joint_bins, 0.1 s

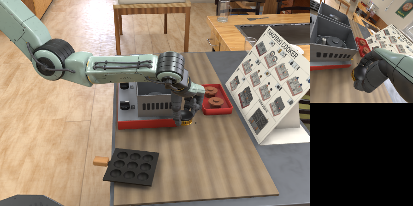R joints 44 36 64 35 -86 -69, 620 -354 99, 0 0 -100, 90 44 0, 48, tips 19 22 149, 32 89 150, 8 89 150, -14 52 68. Torso joints 705. Camera 95 -1100 719, 41 74 -53, 87 -49 0

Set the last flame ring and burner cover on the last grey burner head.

128 129 136 128 121 133 74 128 128 128 128 128 128 128 128 128 128 128 128 128
